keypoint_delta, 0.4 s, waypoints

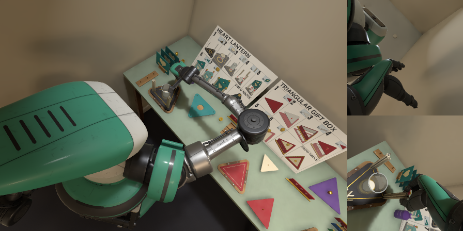R 106 812 568, 25 94 23, -64 -2 77, 2, tips 15 35 124, 16 58 125, 6 45 63, -10 43 56, -22 41 51. L -417 705 348, -51 -54 67, -60 78 17, 96, tips 15 12 123, 21 -106 124, 4 -106 125, -13 -107 122, -28 -104 102. Base. Camera 945, 9 92 39, 99 -10 0

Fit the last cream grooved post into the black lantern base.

R499517498498499506504499499t502511497i502490496m500500500r500500500l500500500 L500500500t500500500 B500500500
